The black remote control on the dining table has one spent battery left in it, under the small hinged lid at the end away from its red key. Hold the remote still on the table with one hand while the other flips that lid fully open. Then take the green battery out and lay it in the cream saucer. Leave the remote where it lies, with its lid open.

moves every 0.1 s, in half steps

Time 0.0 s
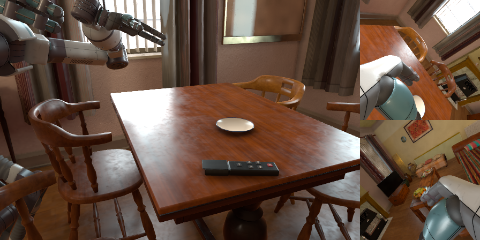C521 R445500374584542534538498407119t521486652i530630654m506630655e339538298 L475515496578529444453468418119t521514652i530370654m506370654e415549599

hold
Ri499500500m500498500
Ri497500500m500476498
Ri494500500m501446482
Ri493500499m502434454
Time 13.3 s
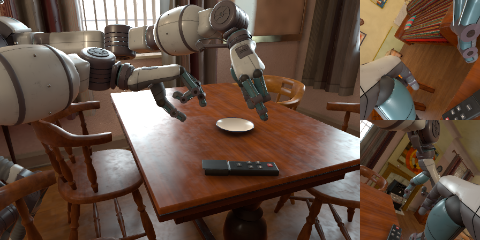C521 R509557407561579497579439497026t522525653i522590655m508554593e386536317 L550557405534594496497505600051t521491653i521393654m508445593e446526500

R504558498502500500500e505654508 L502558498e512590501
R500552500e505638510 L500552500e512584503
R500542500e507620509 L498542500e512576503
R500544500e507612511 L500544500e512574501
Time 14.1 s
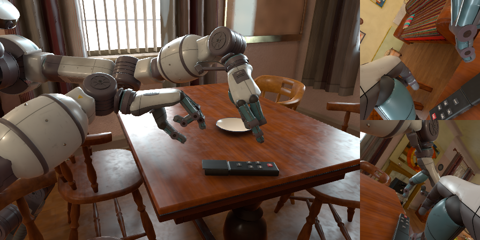C521 R509571407562579497579438497026t522525653i522591655m508554593e388577320 L549569406535593495497506600051t521491653i521393654m508445593e450553501

hold
hold
hold
R500502498
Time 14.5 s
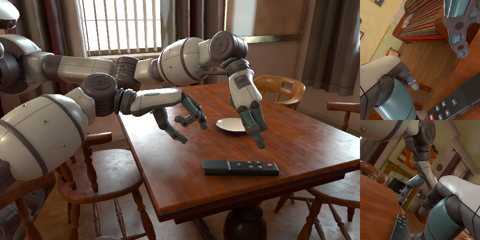C521 R510571406562578497578438497026t522525653i522591655m508554593e387576320 L550574405534594496497505600051t521491653i521393654m508445593e450553500

hold
R502504498e500486496
Re501476494 L502502498
R502500498e499472492
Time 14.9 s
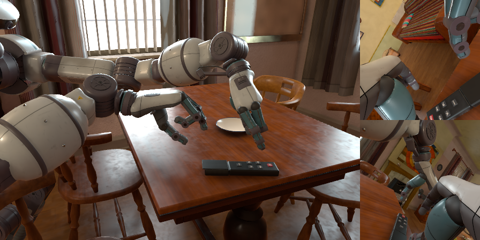C521 R510571405562579497578438497026t522525653i522591655m508554593e387574319 L550575405534594496497505600051t521491653i521393654m508445593e450553500

Re499484494
hold
hold
hold
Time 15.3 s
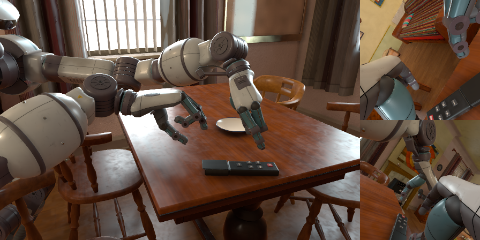C521 R510571405562579497578438497026t522525653i522591655m508554593e387572318 L550575405534594496497505600051t521491653i521393654m508445593e450554500

hold
Re499482494
Re499460490
R500500500e499448488
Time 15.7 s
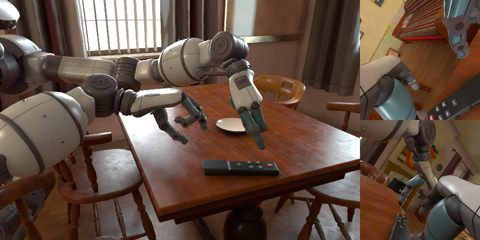C521 R510571405562578497578438497026t522525653i522591655m508554593e387569317 L550575405534594496497505600051t521491653i521393654m508445593e450554500

Re499446488
Re501450492
Re501448494
Re499446492
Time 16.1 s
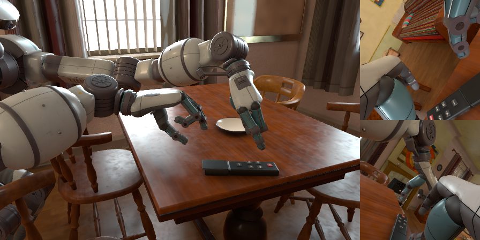C521 R510571406562578497578438497026t522525653i522591655m508554593e387559316 L550575405534594496497505600051t521491653i521393654m508445593e450554500

Re499446494
Re500448496
R500500500e500448498
Re500448500
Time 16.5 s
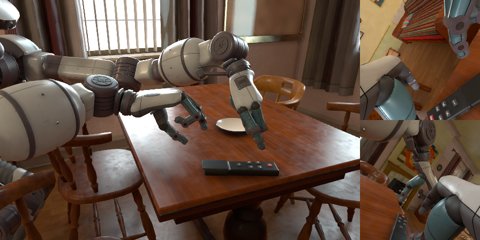C521 R510571405562578498578438497026t522525653i522591655m508554593e387548315 L550574405534594496497505600051t521491653i521393654m508445593e450554500

Re500448500
Re502448504
Re500454502
R500500500
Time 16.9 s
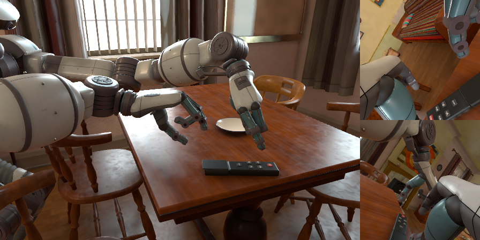C521 R510571405562578498578438496026t522525653i522591655m508554593e387538315 L550575405534594496497505600051t521491653i521393654m508445593e450554500

hold
hold
hold
hold
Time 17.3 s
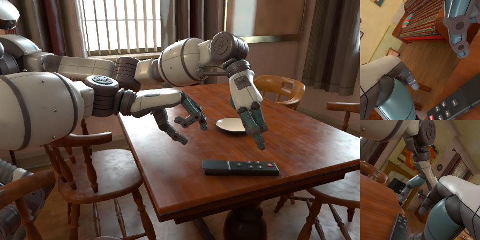C521 R510571405562578498578438497026t522525653i522591655m508554593e387537315 L550575405534594496497505600051t521491653i521393654m508445593e450554500

hold
R502510500t499502500i500497500 L504510500t500497500i500503500
R504520500498500498500t500506500i501493500 L510520499t500499500i500502500
R506532501t500509500i501490500 L516534499500500502500t500491500i501509500m500500498
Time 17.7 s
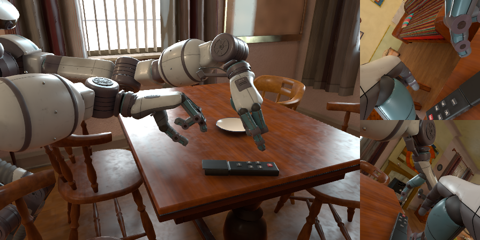C521 R510573405562578497578438497023t521528653i522588655m508554593e387538315 L551576405534594496497505600049t522490653i521395654m508445593e450554499

R506538501500500496500t500511500e506516503 L518540496498498502500t500498500i500502500m500501500
R506544501t500505500i501494500 L518546498t500496500i500504500
R506546501500500496500t500503500i501496500 L520550500t500501500i500499500m500500501e497504486
R508546501499500494500t500499500i500499500 L520550500500498500500e497496486
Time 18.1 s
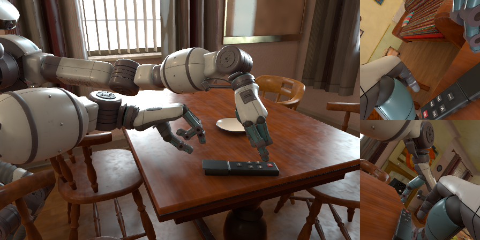C521 R512581406564577497577436497009t522536653i524579655m508554593e389542316 L555585404532594495496506600042t522485653i521400654m508446593e449555496

R506544501t501507498i501492498m500500498 L516546499500498502500e497494486
R504536500500500496500t500501500i500499500m500501500 L510538499498498502500e499500490
R504530502t500501500i500499500 L508532499e499502494
R504522502500500498500t500508498i501492498m500500498 L506522501e500500498
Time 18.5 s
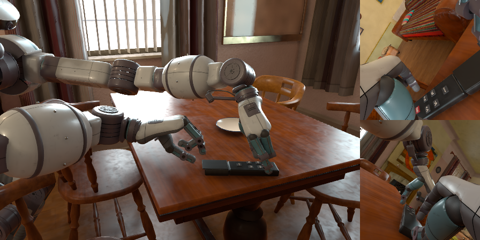C521 R513588406566575497575434497006t522539653i524576655m508555593e390547316 L557593404531595495494507600044t522486653i521399654m508446593e449554493

R502516502500500498500t499499500i499501500m500499500 L504516502e498500496
R502508500t499499501 L502508500e500498500
Rm500500502
L500500500
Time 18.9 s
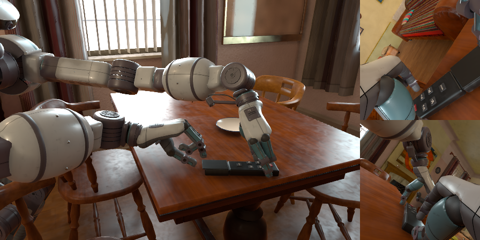C521 R513591406567574497574433497005t521539653i524576655m508554593e390549317 L558596404532595495494507600044t522486653i521399654m508446593e449554493

hold
Ri500501500
R502502500 L500502500t500496500i500504500
R504508500 L502506498t500495500i500505500
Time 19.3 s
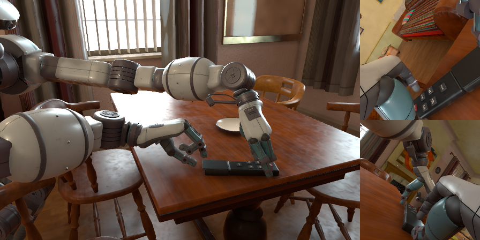C521 R514591406567574497574433497006t521539653i524577655m509554593e390549317 L558595404532595495494507600043t522486653i521400654m508446593e449554493

R508512499 L502508496t500495500i500505500
R510512499 L502506496t500496500i500505500e498494496
R510510501 L500504498t500496500i500505500e500492504
R510508501 Lt500496500i500504500e503492506
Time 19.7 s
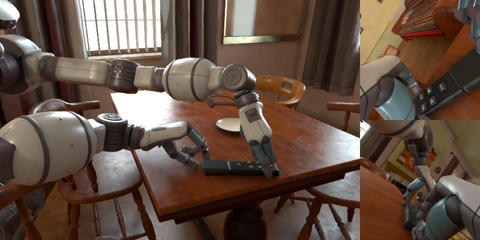C521 R515593406567574497574433497006t521539653i524577655m509554593e391550318 L558597404532595496494507600034t522480653i522406654m508446593e449553492

R510508499 L500504500t500496500i500504500
R510504497 Lt500496500i500504500
R510500499 L500506502t500496500i500504500e500496504
R508500501 L500508502t501495499i501505499e501496506
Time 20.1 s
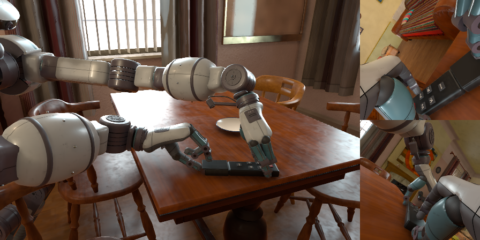C521 R517594406567574497574433497006t521539653i524577655m509554593e392550318 L558597404532595495494507600030t521477653i522409655m508446593e449552493

R508498501 L500510502t502483497i502516497m500500496e500496504
R506498499 L502512500t503473494i504527493e500500502
R506492497 L502512498t504469493i505529492m500500496e500500502
R504492498 Lt504468492i505530492m500500496
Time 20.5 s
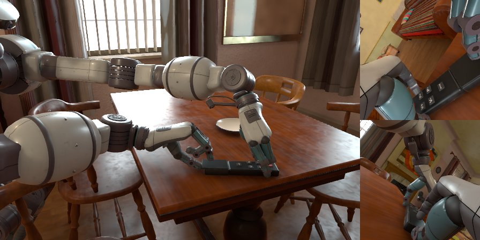C521 R518593406567574497574433497008t521538654i524577655m509554593e393550319 L558597404532595496494506600027t520476653i522411654m508446589e449551493

R504488500 Lm500500496
R504488500t501503499 Lm500500496
R504486500t501504499 Lm500500496
R506486499
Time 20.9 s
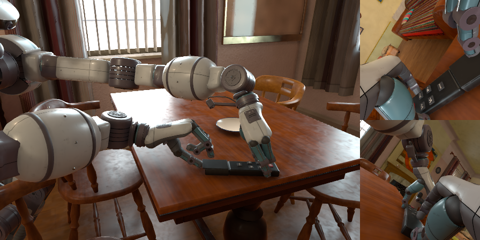C521 R518590406567574497574433497010t521535654i524577655m509554593e393549319 L558597404532595496494507600026t520475653i522411654m508445584e449551493

R506490499t501506498 Lt505469492i504531491m500500496
Rt500505499
R504500500 Lm500499497
Re502492502
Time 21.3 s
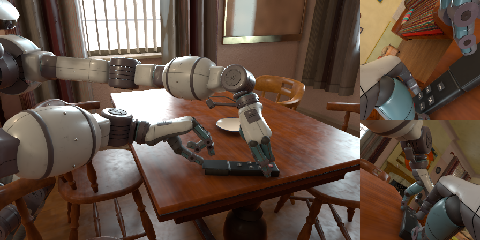C521 R519589406567575497575433497007t521538653i524577655m509554593e393548319 L558597404532595496494506600026t520475653i522411654m508445580e449551493

hold
hold
R494508501500502498500t501506498
R486512501500504496500 L500514500
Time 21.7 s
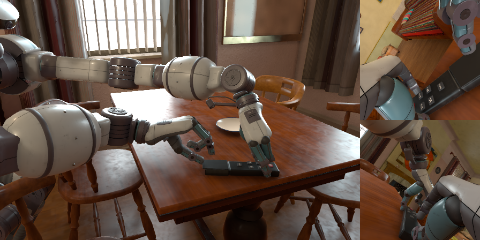C521 R518588406567574496574433497005t522540653i524577655m509554593e393548319 L558597404532595496494506600027t520475653i522411654m508444579e449551493

R484522501499502494500t500502499
R490522501499500492500t499497501 L502516500e500500504
R498526500499500492500 Le500498502
R506520499501500494500
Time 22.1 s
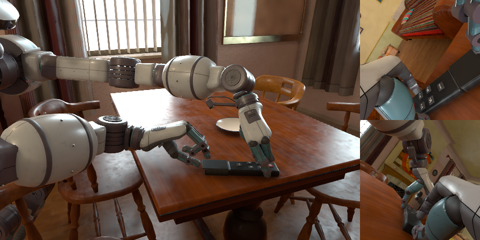C521 R516592406570571495571429497005t521541653i524577655m509554593e392552318 L558597404532595496494506600027t520474653i522411654m508444579e449550493

R512514499 L502518500t507469492
R514510499500500498500t500499500
R514504499
R512502499
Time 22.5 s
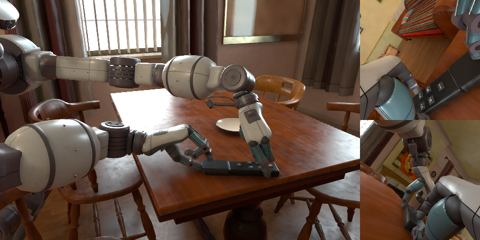C521 R518594406572569495569428497006t521539653i524577655m509554593e393554319 L558597404532595496494506600027t520474653i522411654m508444579e449550493

R510498499
R506496499e504490504
R504492500
R504488500
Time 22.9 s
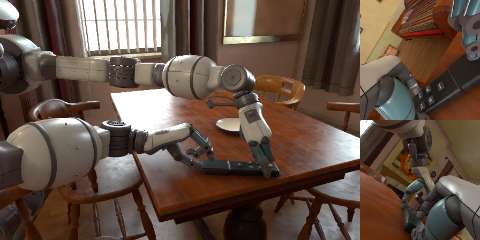C521 R519593406572569495569428496009t521536653i524577655m509554593e393553319 L558597404532595496494506600027t520474653i522411654m508444579e449550493

R504488500t501504500
R504488500
R502492500t501507499
Rt501508499
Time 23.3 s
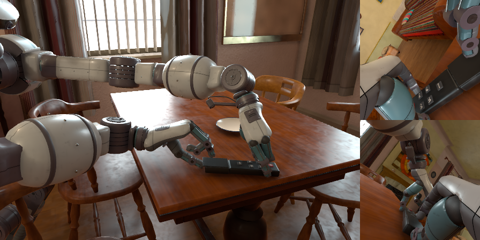C521 R519590406572569495569428496010t521535654i524577655m509554593e393552319 L558597404532595495494507600027t520474653i522411654m508444579e449550493

Rt501509498
R504500500
Rt501509498 L500520498
R502500500
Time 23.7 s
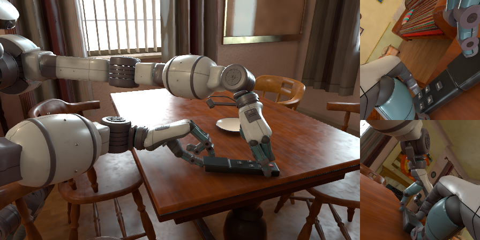C521 R519590406572569495569428496008t521537654i524577655m509554593e393552319 L558597404532595495494507600027t520474653i522411654m508444579e449550493

R498500500t501509498 Lt508469492
R498500500
R498500500t500508498 Lt504469492i505531491
R498498500
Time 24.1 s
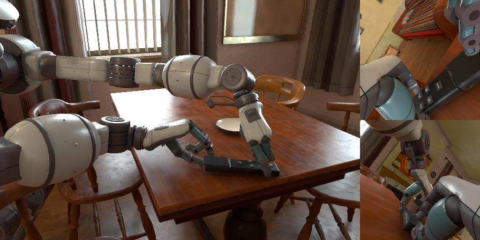C521 R518590406572569495569428496006t522539653i524577655m509554593e393552319 L558597404532595495494507600026t520474653i522411654m508444579e449550493

R500494500
hold
Rt500505498
Rt500499500
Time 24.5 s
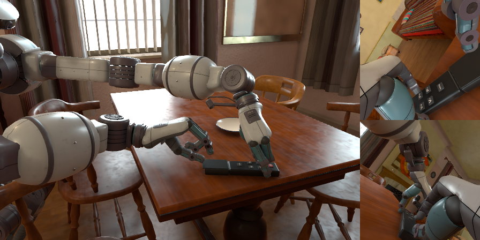C521 R518589406572569495569428496000t522545652i524577655m509554593e393551319 L558597404532595496494506600027t519474653i522411654m508444579e449550493

Rt500495501
Rt500495501
Rt500496501
hold
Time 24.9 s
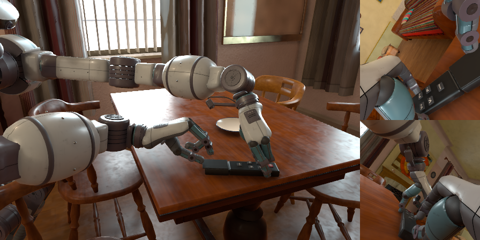C521 R518589406572569495569428496004t521542652i524577655m509554593e393551319 L558597404532595496494506600027t519474653i522411654m508444579e449550493

R504506498t500497501
R504508498t500496501
hold
Rt500495501
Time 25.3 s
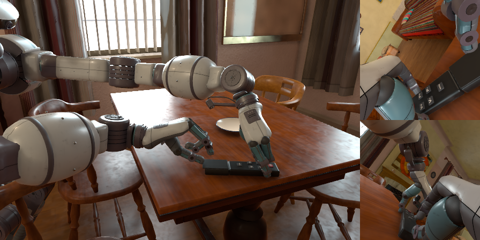C521 R518589406572569495569428496004t522542653i524577655m509554593e392551319 L558597404532595496494506600026t519474653i522411654m508444579e449550493

hold
Rt500494501
Rt499493502 Lt504475495i504525494
R502502500 L502512498t501490499i501510499
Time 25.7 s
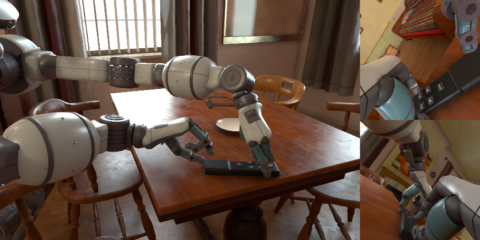C521 R518589406572569495569428496004t522541653i524577655m509554593e392551319 L558597404532595496494506600027t519474653i522411654m508444579e449550493

R500498500t499493502 L502508498t500501500i500499500
R498500500t499493501 L502506500
R496502498t500497500 L502502502
R492502501t501503499e498494498 L496496502498500502500t500501500i500501500
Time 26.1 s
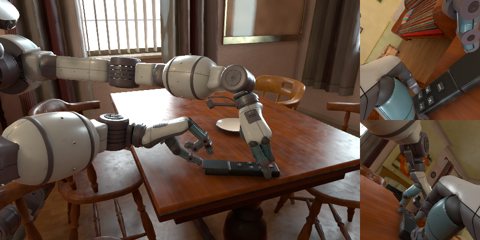C521 R518589406572569495569428496011t521535654i524577655m509554593e392551318 L558597404532595496494506600029t518476653i522408655m508444579e449550493

R490504501500502498500 L490490501499502506500t501503500i500499500
R490506503 L478488500501506510500t501507500i499494500m500501503
R490510501500502498500t500502500 L466490499501508512500t502510500i499490500m500501508
R492514501 L452496500503510516500t502506500i500493500m500502509
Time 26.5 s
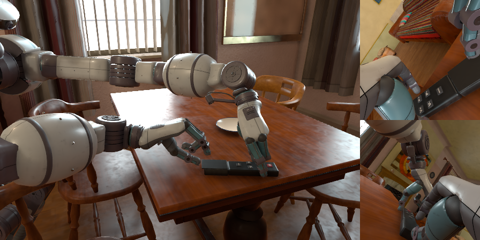C521 R516589406573569495568427496007t521538653i524577655m509554593e392552318 L554595404526596495497506600038t519483653i521402655m508446582e450549495

R496518502500500498500 L446500505504510520500m500500509
R500514502500500496500 L444502501502510520500m500500506
R502512500 L450506501502510518500
R502508502 L458508502501508516500m500500502
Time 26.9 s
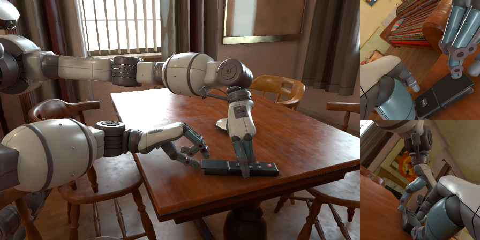C521 R515592406574567494567426496006t521539653i524577655m509554593e392554318 L543596404515599495503504600042t521485653i521399655m508446592e451550500

L468508503501506514500
R500504500500502500500 L482504502501504508500
R500502500 L494502501
L498500500
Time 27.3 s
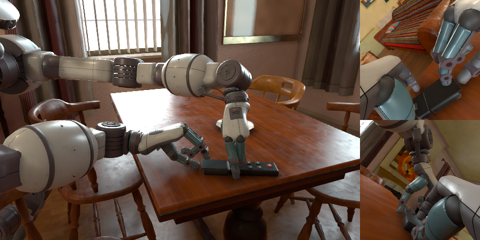C521 R515593407574567494567426495006t521539653i524577655m509554593e392555319 L538596404509600496506504600042t521485653i521399655m508446593e451551500

hold
hold
hold
hold
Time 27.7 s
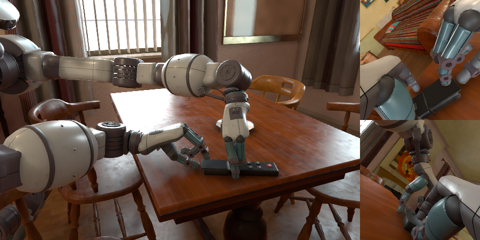C521 R515593407574567494567426495006t521539653i524577655m509554593e392555319 L538597405508600496506504600042t521485653i521399655m508446593e451551500

R498498500
hold
hold
hold
